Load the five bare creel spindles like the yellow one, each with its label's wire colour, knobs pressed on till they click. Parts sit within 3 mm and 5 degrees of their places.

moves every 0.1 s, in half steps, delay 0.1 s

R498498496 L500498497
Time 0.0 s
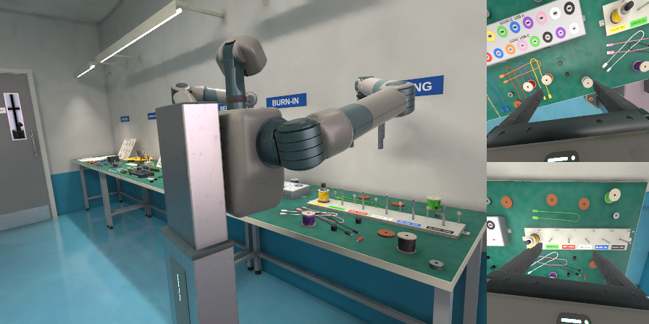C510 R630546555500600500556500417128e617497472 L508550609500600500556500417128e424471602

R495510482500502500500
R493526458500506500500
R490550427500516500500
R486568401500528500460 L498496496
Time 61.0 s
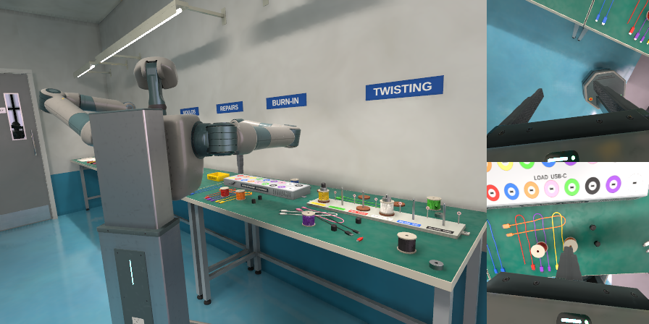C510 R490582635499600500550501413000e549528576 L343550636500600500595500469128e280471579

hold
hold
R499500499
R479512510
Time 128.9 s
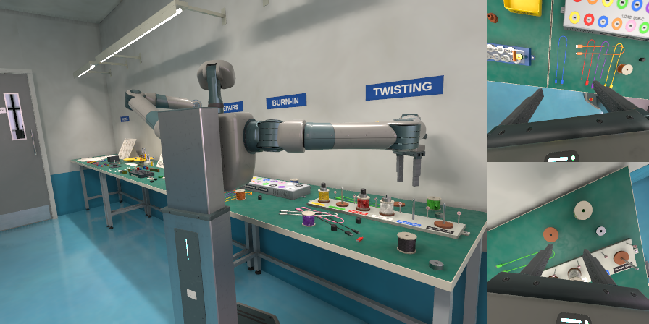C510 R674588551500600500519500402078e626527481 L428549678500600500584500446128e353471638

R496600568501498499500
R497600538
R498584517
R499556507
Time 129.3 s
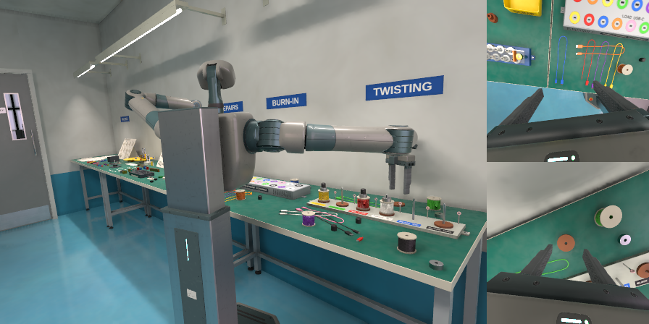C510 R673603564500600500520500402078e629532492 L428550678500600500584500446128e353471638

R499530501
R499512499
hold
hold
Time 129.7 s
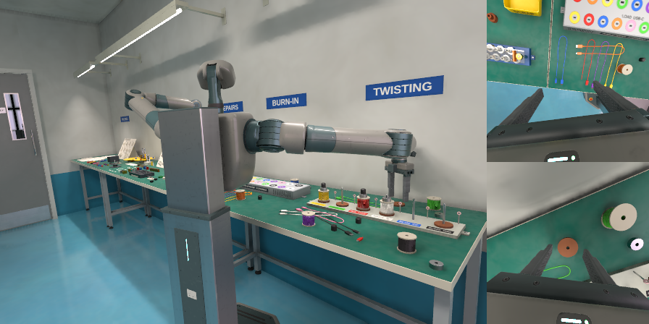C510 R673610565500600500520500402078e628535493 L428549678500600500584500446128e353471638

hold
hold
R499516499
R499532499
R499538499
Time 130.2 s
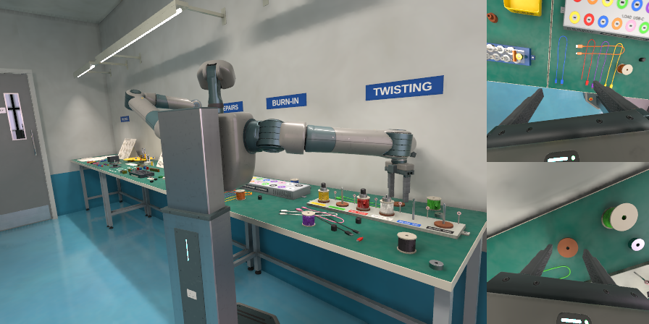C510 R673611565500600500520500402078e628535493 L427549678500600500584500446128e353471638

R499530499
R499518499
hold
hold
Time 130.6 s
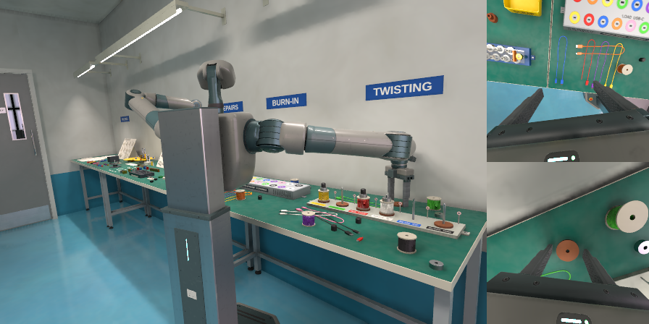C510 R673616565500600500520500402078e628537494 L428550678500600500584500446128e353471638

hold
R499498499500500500460
R499500499500500500460
R499500499500500500460
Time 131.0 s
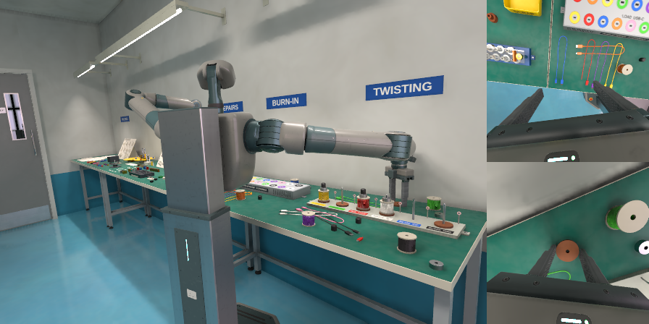C510 R673617565500600500520500402053e628537494 L428549678500600500584500446128e353471638

R499500499500500500490
R497500500500500500490
R497500500500500500490
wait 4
R499472499
R499442499
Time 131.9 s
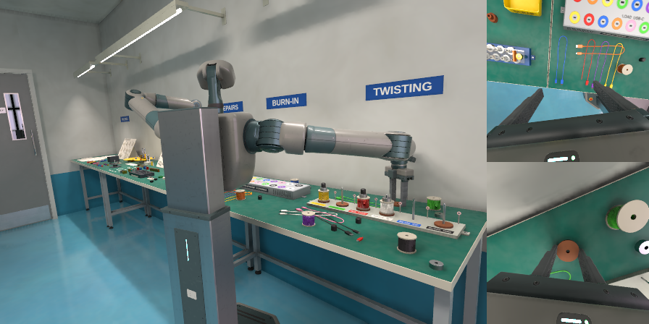C510 R673617565500600500520500402053e628537494 L427550678500600500584500446128e353471638

R498404496
R495380487
R489374465
R482382438500498500500
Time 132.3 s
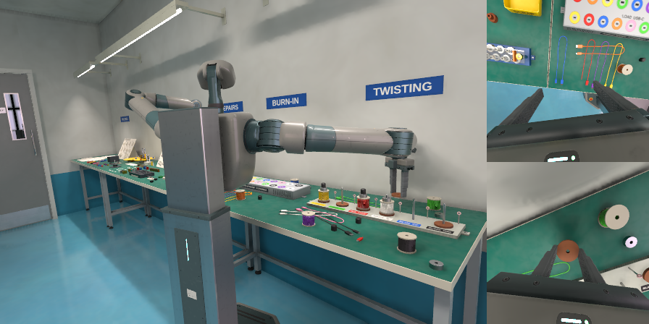C510 R673603564500600500520500402053e628533492 L428549678500600500584500446128e353471638

R474408409499496501500
R468434386499494501500
R463460371499492501500
R458478364501490501500
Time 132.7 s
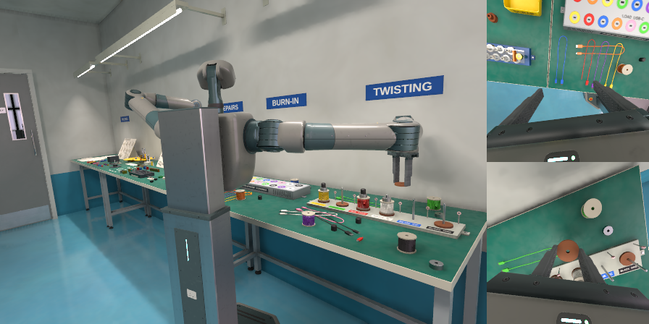C510 R669588550501600500523500403053e626527480 L427549678500600500584500446128e353471638

R458488361501490501500
R458494361499490501500
R460498365499492501500
R462504375499494501500e438474397
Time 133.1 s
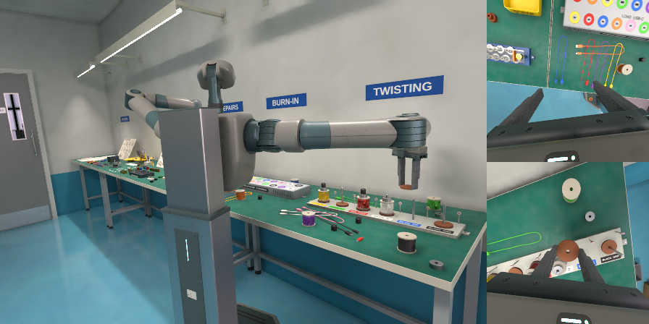C510 R663587529501600500528500404053e618522459 L428549678500600500584500446128e353471638

R468508398
R476512427
R485510458
R492506479
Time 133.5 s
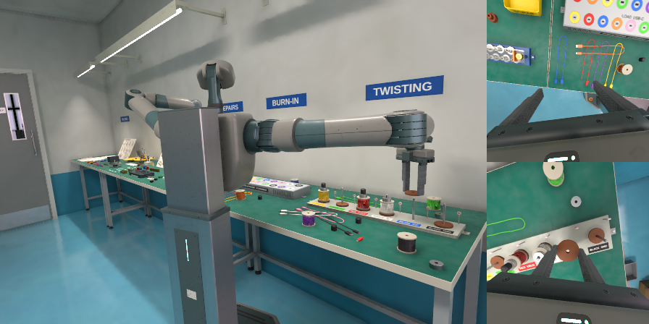C510 R659588513500600500530500405053e609518445 L427549678500600500584500446128e353471638

R497500492500498500500
hold
hold
hold
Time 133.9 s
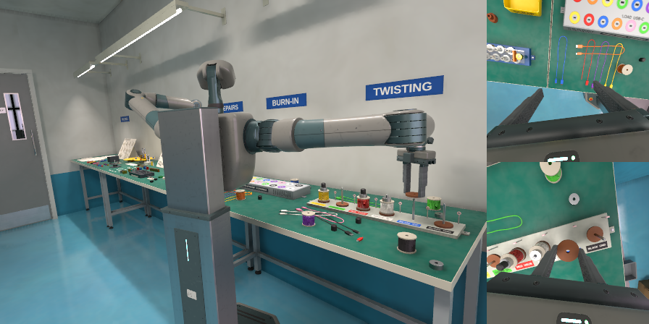C510 R658589511500600500530500405053e608518443 L428549678500600500584500446128e353471638

R497506500
R496516499
R496524499
R499530499
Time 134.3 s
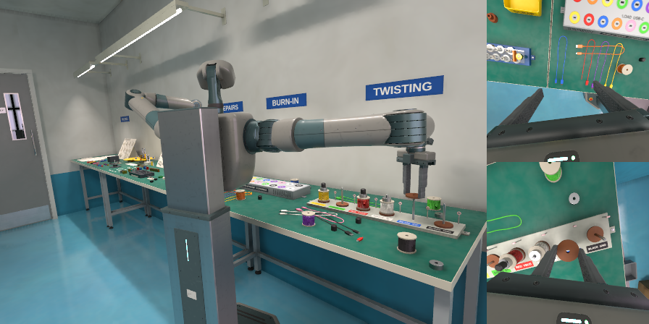C510 R658590511500600500531500405053e607518443 L428549678500600500584500446128e353471638

R499546499
R499566499
R499588499
R499600499
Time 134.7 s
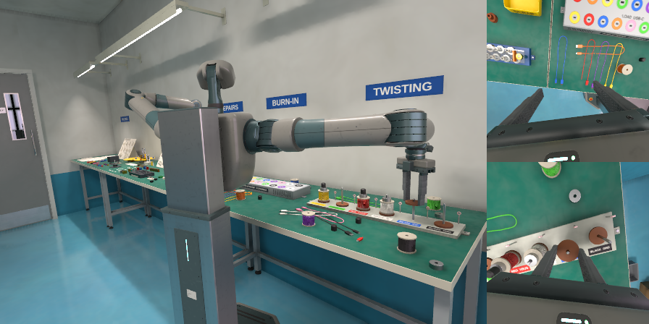C510 R658599511500600500530500405053e608518444 L428549678500600500584500446128e353471638

R499586499
R499562499
R499534499
hold
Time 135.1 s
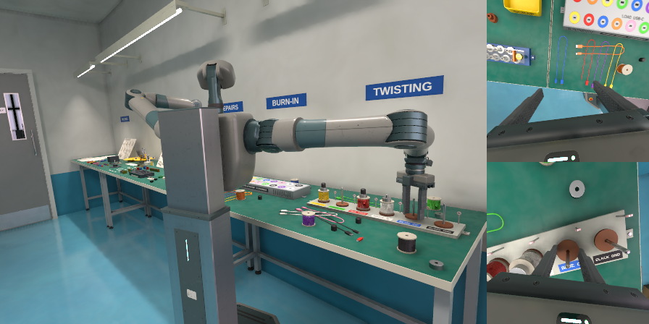C510 R658612511500600500531500405053e610519446 L428549678500600500584500446128e353471638

hold
hold
hold
R499498499500500500517
hold
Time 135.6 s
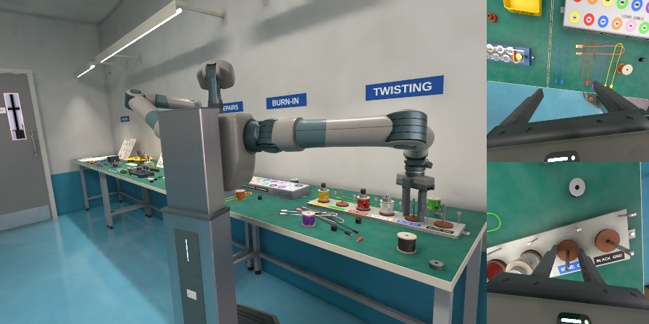C510 R658613511500600500530500405053e610519446 L428550678500600500584500446128e353471638

hold
hold
R497482500
R497456500
R497420500
